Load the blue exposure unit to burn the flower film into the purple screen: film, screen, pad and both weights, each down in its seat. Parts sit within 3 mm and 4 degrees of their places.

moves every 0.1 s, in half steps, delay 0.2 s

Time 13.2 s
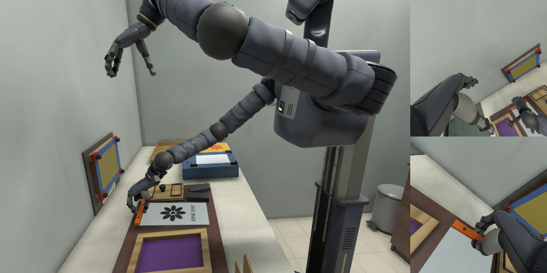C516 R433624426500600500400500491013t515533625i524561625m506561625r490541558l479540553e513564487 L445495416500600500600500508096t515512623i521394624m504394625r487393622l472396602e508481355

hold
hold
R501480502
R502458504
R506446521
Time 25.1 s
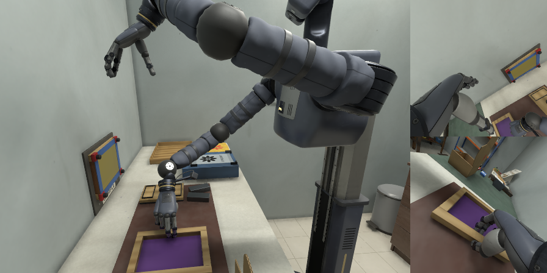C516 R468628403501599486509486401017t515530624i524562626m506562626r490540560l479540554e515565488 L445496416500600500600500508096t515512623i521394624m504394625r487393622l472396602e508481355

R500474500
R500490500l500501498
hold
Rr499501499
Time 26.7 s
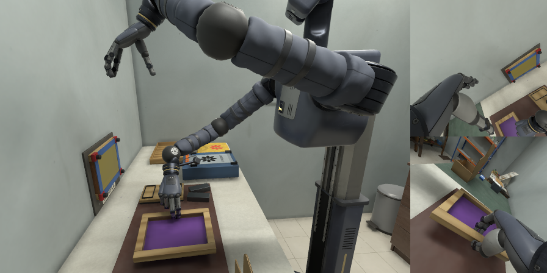C516 R471617419500599484508484402017t515530624i524562626m507562626r490543556l478541551e518562508 L445496416500600500600500508096t515512623i521394624m504394625r487393622l472396602e508481355

R527486605496500497500e543480586
R527486605495500498500e545476582
R527486605t504521493m499488494e549474576
R527486605497500499500e551472571
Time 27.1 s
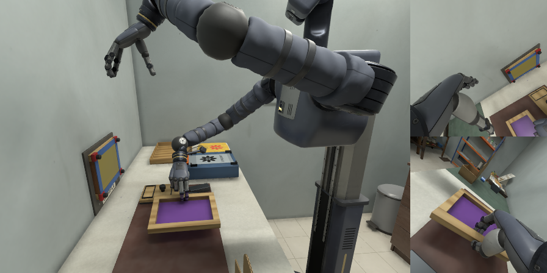C516 R477615442501598482508482402017t515530624i524562626m507562626r490543556l478541551e528558528 L445496416500600500600500508096t515512623i521394624m504394625r487393622l472396602e508481355

R526486606496502497500e553468565
R526486606495502498500e553464561
R525486604
R527486603497500499500
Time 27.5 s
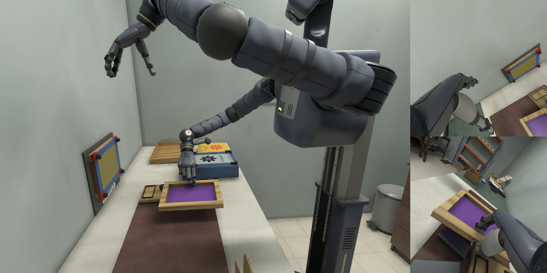C516 R482612462501598480507480402017t516530624i524562626m506562626r490543556l478541551e536553539 L445495416500600500600500508096t515512623i521394624m504394625r487393622l472396602e508481355

R527484605495500498500
R527484605
R526486606497500499500
R526486606496502500500
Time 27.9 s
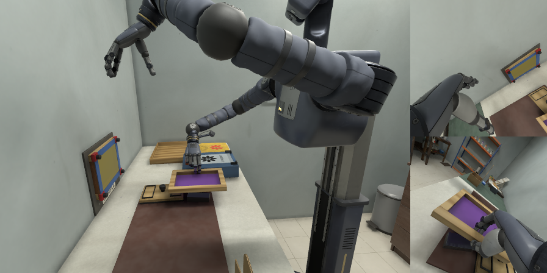C516 R488608488501597477506477403017t516530624i524562626m506562626r490543556l478541551e550541553 L445496416500600500600500508096t515512623i521394624m504394625r487393622l472396602e508481355

R527486605
R527486605497500499500e524450522
R527486605496500497500
R526486606
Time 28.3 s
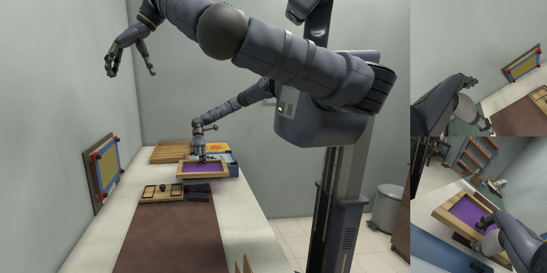C516 R494606512501597475506475403017t516530624i524562626m506562626r490543556l478541551e558531559 L445495416500600500600500508096t515512623i521394624m504394625r487393622l472396602e508481355

R527486603497500499500
R527486605496500500500
R527486605t501520493i498487495
R527490603497500499500
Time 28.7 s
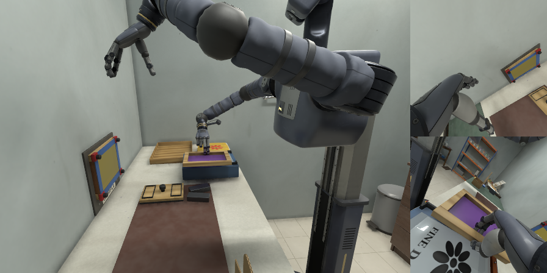C516 R500603535501596472505472404017t516530624i524562626m506562626r490543556l478541551e561525561 L445496416500600500600500508096t515512623i521394624m504394625r487393622l472396602e508481355

R525496599
R521510583497500499500
R516524564
R511534535499500498500
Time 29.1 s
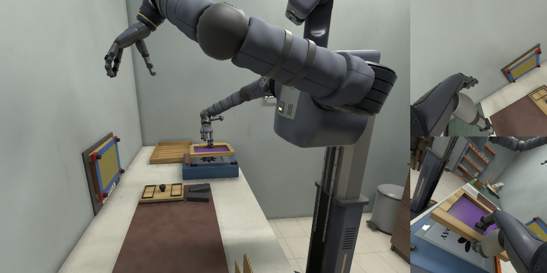C516 R504601554501596471505471404017t515530624i524561626m506562626r490543556l478541551e560526561 L445495416500600500600500508096t515512623i521394624m504394625r487393622l472396602e508481355

R504536512
R499524498
Rt503521493
hold
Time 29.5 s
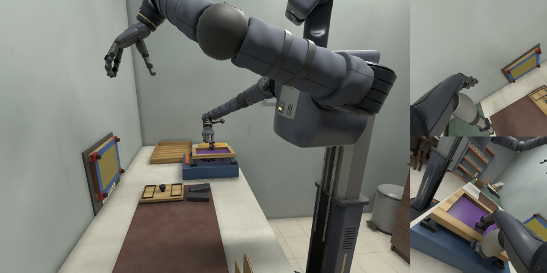C516 R506609561501595470505470405017t515530624i524561626m506562626r490543556l478541551e555536557 L445496416500600500600500508096t515512623i521394624m504394625r487393622l472396602e508481355

hold
hold
hold
R500502500
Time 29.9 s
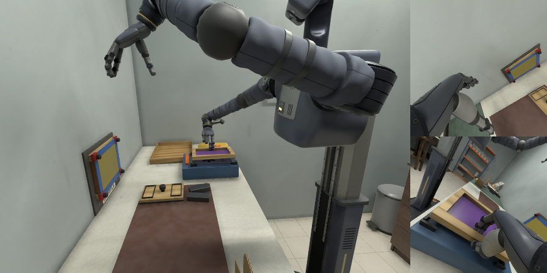C516 R506609561501595470505470405017t515530624i525561626m506562626r490543556l478541551e555536557 L445495416500600500600500508096t515512623i521394624m504394625r487393622l472396602e508481355

R500506500
R500510500
R501512497
R501512497
R500510500
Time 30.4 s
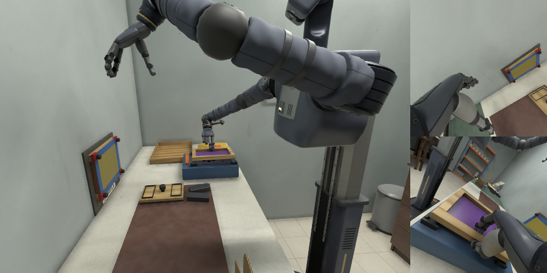C516 R506611561501595470504470405017t515530624i525561626m506562626r490543556l478541551e554538556 L445496416500600500600500508096t515512623i521394624m504394625r487393622l472396602e508481355

R499508498502500499500
R501508497504500500500
R503504496507500501500
R501502497507500501500
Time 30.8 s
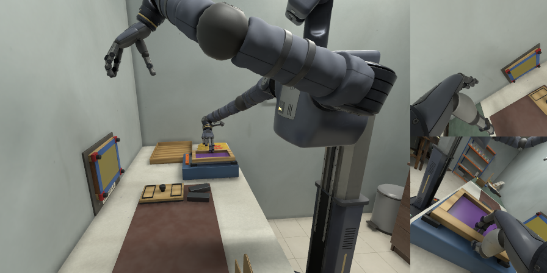C516 R506613561502596472504471404017t515530624i525561626m506562626r490543556l478541551e553539555 L445496416500600500600500508096t515512623i521394624m504394625r487393622l472396602e508481355

R501500497507500501500
R500500496507500501500
Rt504521494
hold
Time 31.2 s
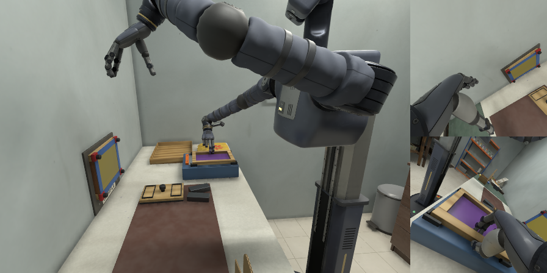C516 R506614561501597478505478403017t515530624i525561626m506562625r490543556l478541551e556536557 L445495416500600500600500508096t515512623i521394624m504394625r487393622l472396602e508481355

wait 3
Rt502511497i499494498m499494497
Rt500500499i500499500m500499500
R502494499t500498500i500501500m500501500
R502488499t500498500i500503500m500503500
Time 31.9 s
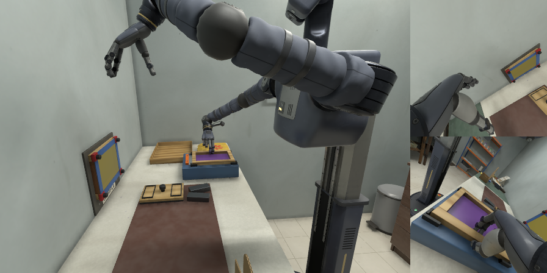C516 R506614561501598479505479402018t516529624i525562626m506562626r490543556l478541551e557535557 L445496416500600500600500508096t515512623i521394624m504394625r487393622l472396602e508481355

R500476500t500497500i500504500m500504500
R499466498t500493500i500509500m500508500r500499502l500499502
R492458488502502499500t500486500i499516500m500515500r500496504l501497503e509458513
R481458471t500489500r500499505l500498505
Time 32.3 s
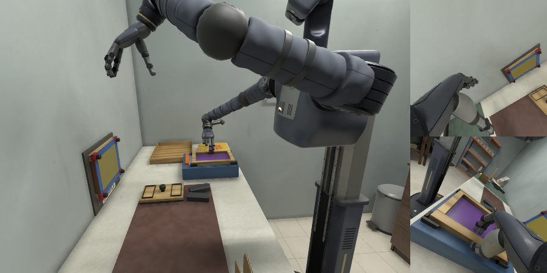C516 R506610560501598478505478402028t515524624i525567626m506567626r490543556l478541551e558532559 L445496416500600500600500508096t515512623i521394624m504394625r487393622l472396602e508481355

R464468446503504501500t500494500r500499503l500499503
R452484426504504500500r500501504l500500502
R442496415504506500500l501500502
R438502410505506502500r500501503
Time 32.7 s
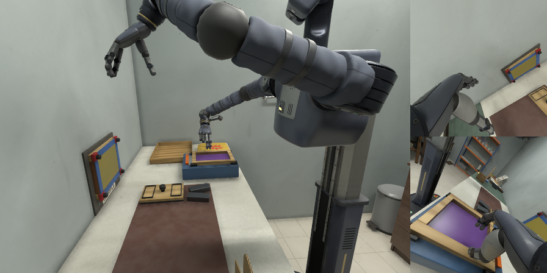C516 R500603552501598481503481402051t515514624i524580626m506579626r490541561l478539556e559526561 L445495416500600500600500508096t515512623i521394624m504394625r487393622l472396602e508481355

R439502409507506501500r500500502l501500502
R439502409507508501500i500499500l500500502
R439502409504508500500r500499501
R439502408504508500500r500499501
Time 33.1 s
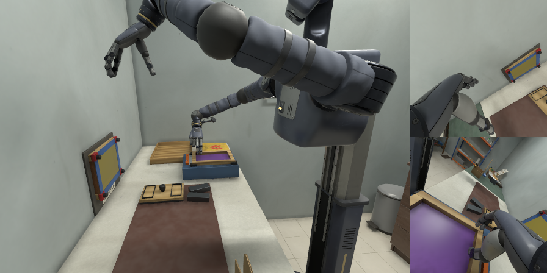C516 R485604530500599486497486401051t515514624i524580626m506580626r490541564l479539558e555531558 L445496416500600500600500508096t515512623i521394624m504394625r487393622l472396602e508481355

R437502409507508501500
R438504410507506501500r500499501e449530469
R439504409507506501500
R439502409506508499500
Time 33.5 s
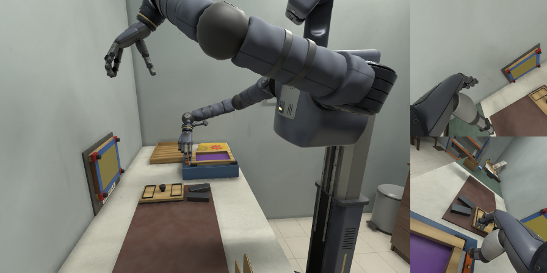C516 R472605510499600491492491401051t515514624i524580626m506580626r490540566l478539559e545539552 L445496416500600500600500508096t515512623i521394624m504394625r487393622l472396602e508481355

R439502409506508499500
R439504409507506501500
R440504411505506502500
R442506415504506500500
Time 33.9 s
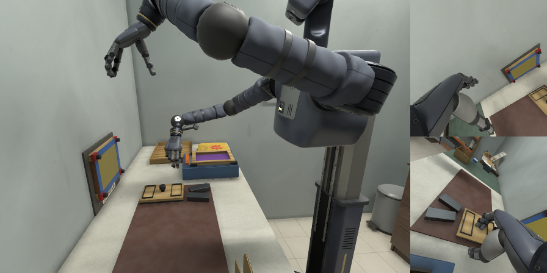C516 R460605493500600496487496401051t515514624i524579626m506580626r490540566l479539559e535544544 L445495416500600500600500508096t515512623i521394624m504394625r487393622l472396602e508481355

R450512427504506500500
R461520439504504500500
R475528463
R489530483
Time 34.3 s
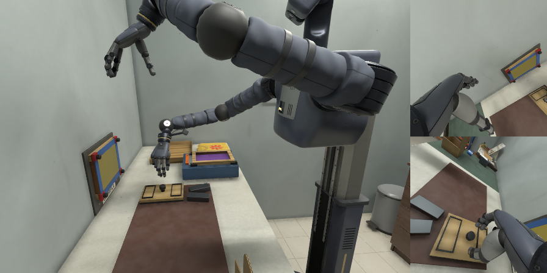C516 R447608474500600500483500401051t515514624i524579626m506580626r490540566l479539559e520549528 L445496416500600500600500508096t515512623i521394624m504394625r487393622l472396602e508481355

R497520495
hold
hold
hold
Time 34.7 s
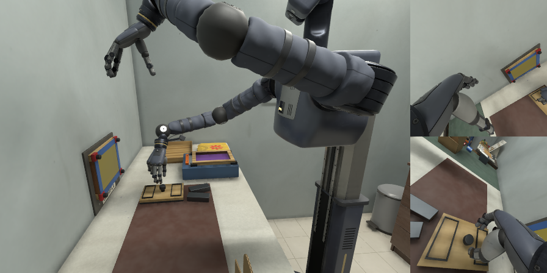C516 R446612472500600500483500401051t515514624i524579626m506580626r490540566l479539559e519551524 L445495416500600500600500508096t515512623i521394624m504394625r487393622l472396602e508481355

hold
R501520502t500505500i500495500m500494500e499500498
R503538501
R502542499t500505500i500494500m500494500
R500538500t500504500i500494500m500494500
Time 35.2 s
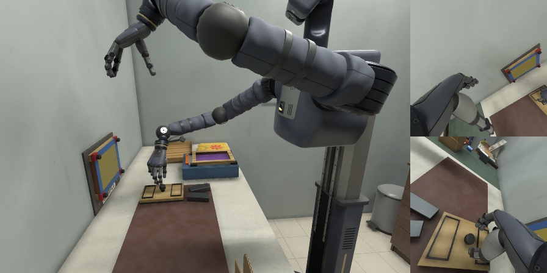C516 R446616472500600500483500401044t515517624i524576626m506575626r490540566l479539559e518552523 L445496416500600500600500508096t515512623i521394624m504394625r487393622l472396602e508481355

R500528500t499504500i500493500m500494500
R499520498t499504500i500493500m500494500
R500512500t500504500i500493500m500494500
Rt500505500i500493500m500494500
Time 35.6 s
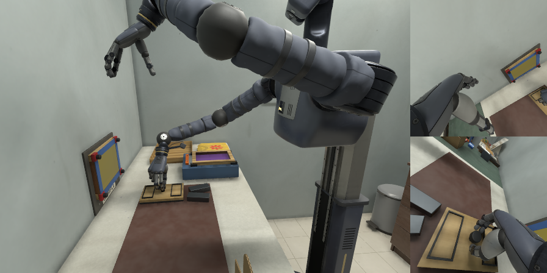C516 R446623472500600500483500401031t515522624i524568626m506568626r490540566l479539559e518554520 L445496416500600500600500508096t515512623i521394624m504394625r487393622l472396602e508481355

Rt500505500i500498500m500494500
Rt500501500i500497499m500498499
Rt501507498i499495498m500497498r500500499
Rt501512497i499492498m500495497r500500497l501500498
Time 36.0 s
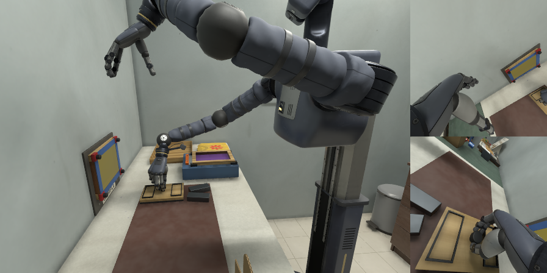C516 R446624472500600500483500401025t515524625i524564626m506564626r490540566l479539559e518555520 L445495416500600500600500508096t515512623i521394624m504394625r487393622l472396602e508481355

Ri499493498
Rt501512497m500494498r500500497l501501497
R502496499i499493498r500500497
R500492500t501513497r500500497l501500498
R499482498t501514497r500500497l500500498
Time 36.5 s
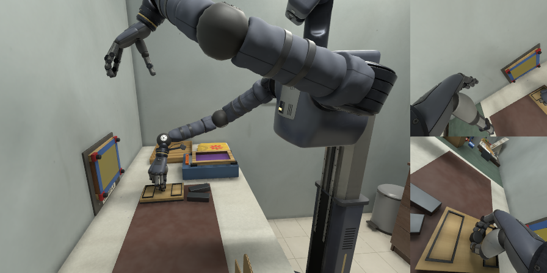C516 R446624472500600500483500401023t515525624i524563626m507563625r490540563l479539557e519555520 L445496416500600500600500508096t515512623i521394624m504394625r487393622l472396602e508481355

R499472498t501515496i498492497m499493497r500500497l500500498
R502464499t502516496i498491497l500500498
R502460499r500501498l500501498
R500472500l500501498
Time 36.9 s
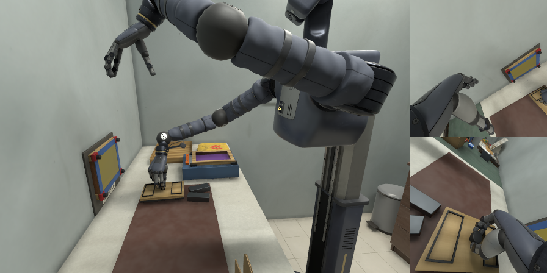C516 R446620472500600500483500401022t515525624i524563625m506563625r490540559l479540554e519553523 L445496416500600500600500508096t515512623i521394624m504394625r487393622l472396602e508481355

Rr499501498
hold
hold
Rt501516496r500502499l500501499
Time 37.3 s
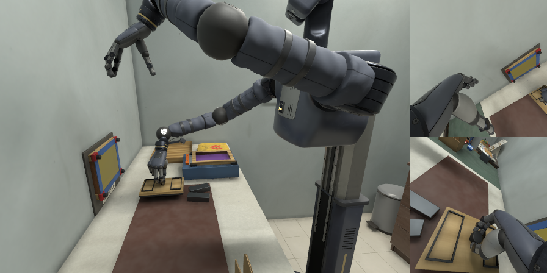C516 R446616472500600500483500401022t515525624i524563625m506563625r490541557l479541552e519552524 L445496416500600500600500508096t515512623i521394624m504394625r487393622l472396602e508481355

hold
hold
R500478500
R503456501
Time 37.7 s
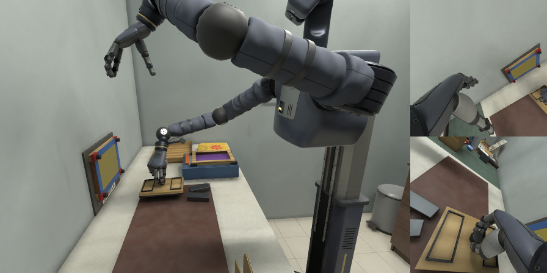C516 R446616472500600500483500401022t515525624i524562625m506563625r490542556l478542551e519552524 L445496416500600500600500508096t515512623i521394624m504394625r487393622l472396602e508481355

R509438509
R521432521
R538438541500502500500e535468561
R558452563e552466573
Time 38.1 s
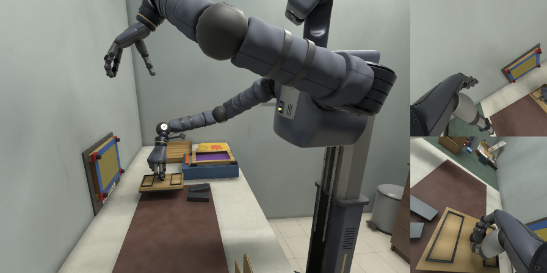C516 R447608473500600500483500401022t515525624i524562625m506563625r490542556l478542551e520549527 L445496416500600500600500508096t515512623i521394624m504394625r487393622l472396602e508481355

R569472575e565470573
R572486578e571470567
R572490578
R571490576
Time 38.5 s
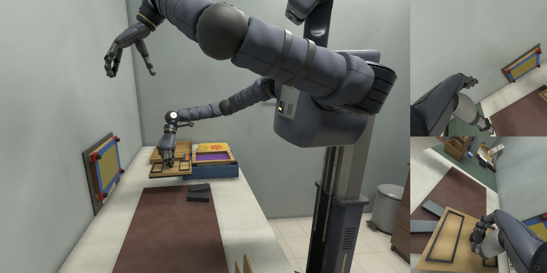C516 R460598487500600500482500402022t515525624i524562625m506563625r490542556l478542551e534541546 L445496416500600500600500508096t515512623i521394624m504394625r487393622l472396602e508481355

R571492576
R571492576500502500500
R572492578
R570492579
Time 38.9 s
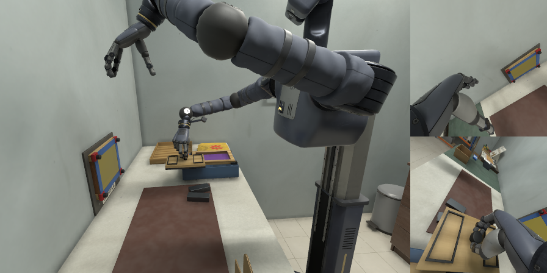C516 R473596502499600500482500402022t515525624i524562625m506563625r490542556l478542551e547534555 L445496416500600500600500508096t515512623i521394624m504394625r487393622l472396602e508481355

R572492578
R571492576
R569494575
R567496572
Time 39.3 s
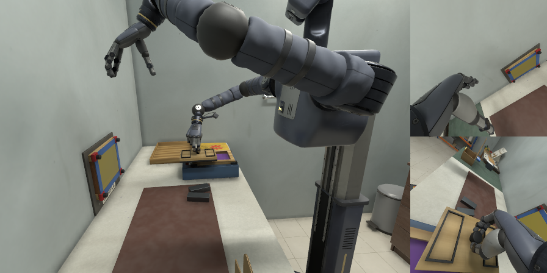C516 R489595520499600500481500402022t515525624i524562625m506563625r490542556l478542551e561517562 L445496416500600500600500508096t515512623i521394624m504394625r487393622l472396602e508481355

R559502565
R548512552
R529522532
R514528515
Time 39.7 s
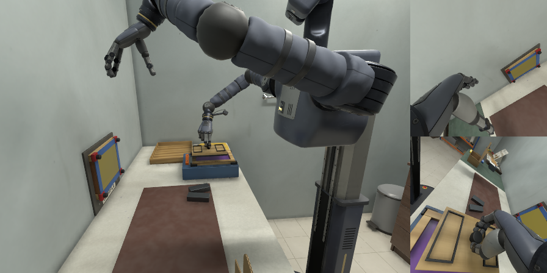C516 R503594535499600500481500402022t515525624i524562625m506563625r490542556l478542551e568500563 L445496416500600500600500508096t515512623i521394624m504394625r487393622l472396602e508481355

R506518504
R502506499
hold
hold
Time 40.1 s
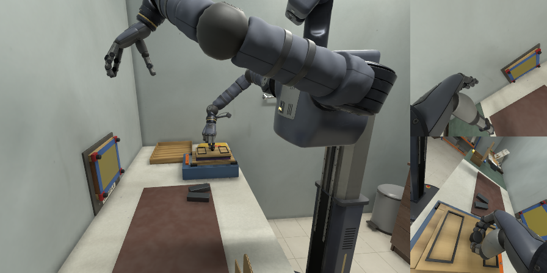C516 R507600540499600500481500402022t515525624i524562625m506563625r490542556l478542551e568501563 L445496416500600500600500508096t515512623i521394624m504394625r487393622l472396602e508481355

hold
hold
R498500501501502502500
R498504501501504502500
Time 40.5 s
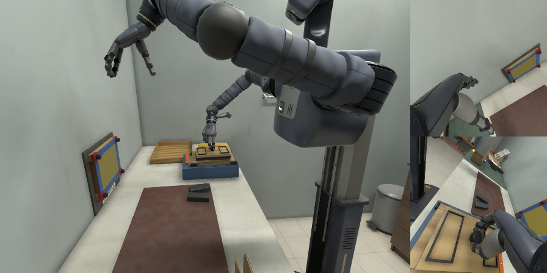C516 R507600540500600500481500402022t515525624i524562625m506563625r490542556l478542551e568501563 L445495416500600500600500508096t515512623i521394624m504394625r487393622l472396602e508481355

R500506500t502517495m500494498
R500506500
R500506500
R500508500
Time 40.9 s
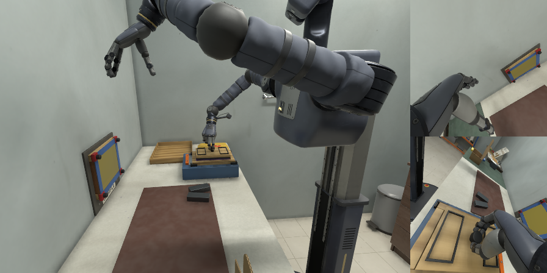C516 R507601540499600500479500402022t515525624i524563625m506563625r490542556l478542551e568501563 L445496416500600500600500508096t515512623i521394624m504394625r487393622l472396602e508481355

R501510497
R501512497
R500512500
R500512500500498500500
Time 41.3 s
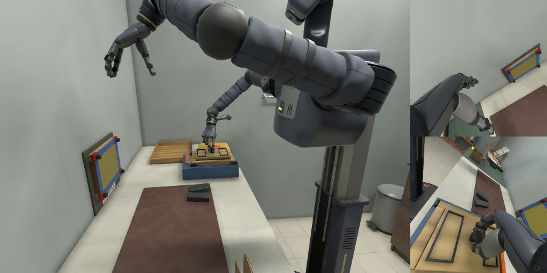C516 R507604540499600500479500402022t515526624i524563625m506563625r490542556l478542551e567503563 L445496416500600500600500508096t515512623i521394624m504394625r487393622l472396602e508481355

R500508500
R502504499
R502502499
hold
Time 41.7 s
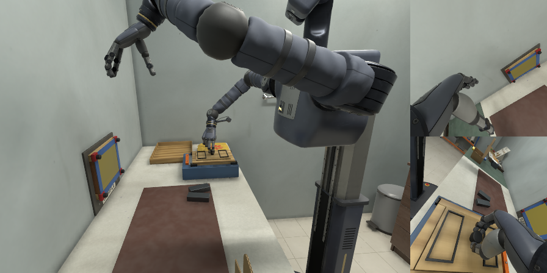C516 R507606540499600500480500402022t515526624i524563625m506563625r490542556l478542551e566505563 L445496416500600500600500508096t515512623i521394624m504394625r487393622l472396602e508481355

hold
hold
R500498500
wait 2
Rt501508498i499495499m500497499
Rt500501500i500499500m500499500
R500492500t500499500i500502500m500502500
R500486500t500498500i500503500m500503500
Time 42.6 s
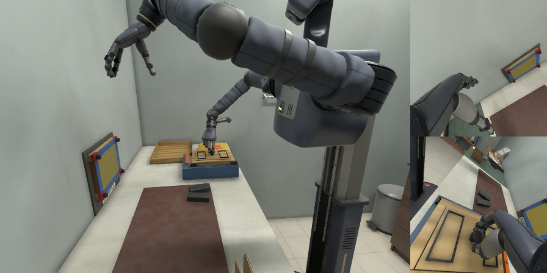C516 R507607540499600500480500402022t515526624i524563626m506563625r490542556l478542551e566506563 L445496416500600500600500508096t515512623i521394624m504394625r487393622l472396602e508481355

R502476499t500497500i500504500m500504500
R501466497t500493500i500510500m500510500r500499502l500499501
R497456490500498500500t500485500i500517500m500517500r500497503l501497503
R493454477500494500500i500516500m500516500r500498506l501498505
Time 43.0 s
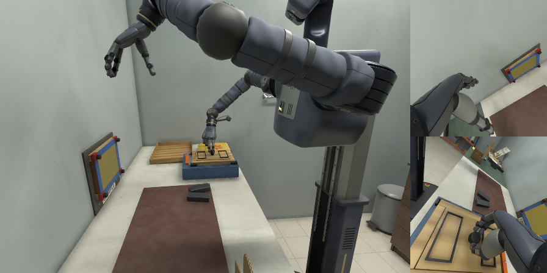C516 R507603540499600500480500402030t515522624i524567626m506567626r490542556l478542551e568502563 L445496416500600500600500508096t515512623i521394624m504394625r487393622l472396602e508481355

R484474450500488500500t500492500r500499504
R477500422500480500500r500500503l500500502
R473520409500476500500r500500502l500500502
R471532405500474500500r500500502
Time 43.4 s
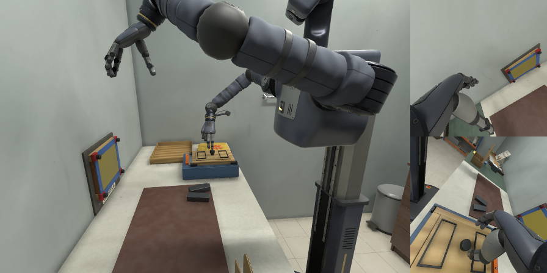C516 R505595535499600500485500401060t515509624i524584626m506584626r490540561l479539555e568500563 L445495416500600500600500508096t515512623i521394624m504394625r487393622l472396602e508481355

R471536405499474498500r500500502
R471536405500472500500r500500502l500500502
R471536405500472500500r500500502e443590470
R471536405500474500500r500500502e438584461
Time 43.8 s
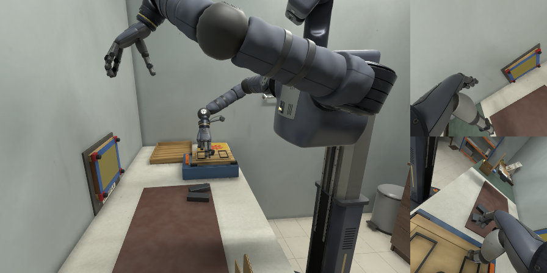C516 R498603512499600500507500400061t515509624i524585626m506585626r490540564l478539557e558524561 L445496416500600500600500508096t515512623i521394624m504394625r487393622l472396602e508481355

R472534407500474500500l501500501
R474534412500476500500
R478532424500480500500
R482532437500484500500
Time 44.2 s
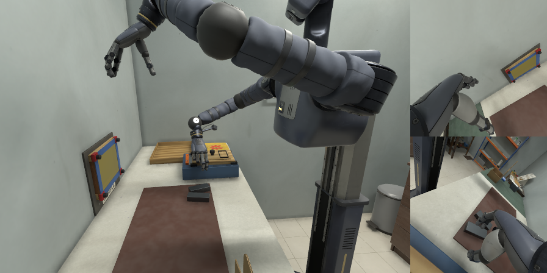C516 R492611491500600500527500404061t515509624i524585626m506585626r490540566l479539559e545542551 L445496416500600500600500508096t515512623i521394624m504394625r487393622l472396602e508481355

R488530459501490502500
R493526477501496502500
R497516490
R501506497
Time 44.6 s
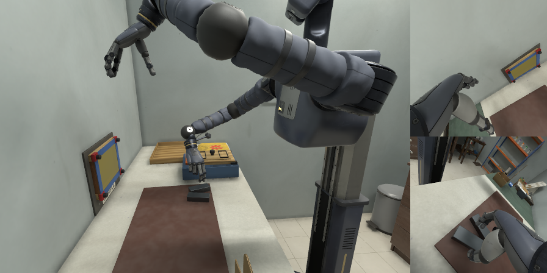C516 R489617480500600500537500407061t515509624i524585626m506585626r490540566l479539559e539549544 L445496416500600500600500508096t515512623i521394624m504394625r487393622l472396602e508481355

hold
hold
hold
R502520499t500505500i499496500m500495500
